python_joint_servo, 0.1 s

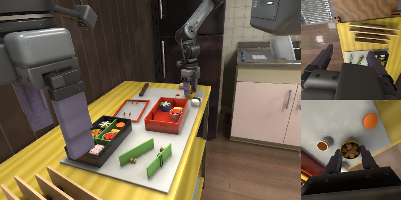R joints 81 70 -122 125 -57 -25 -6, 280 -333 897, 0 0 -100, -57 -82 0, 50. L joints 142 64 -144 112 -78 17 -166, 420 420 1151, 0 0 -100, 90 -43 0, 94. Torso joints 685. Base. Camera 244 593 1279, 24 -88 -41, -97 -23 -8
right.servo_j([1.416, 1.224, -2.126, 2.190, -1.000, -0.429, -0.112])
right.gripper.move(0.050)
left.servo_j([2.474, 1.115, -2.505, 1.954, -1.360, 0.294, -2.889])
left.gripper.move(0.094)
torso.move(0.685)
base.move(0.000, 0.000, 0.000)

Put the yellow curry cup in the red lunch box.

right.servo_j([1.452, 1.250, -2.104, 2.232, -1.058, -0.411, -0.082])
right.gripper.move(0.049)
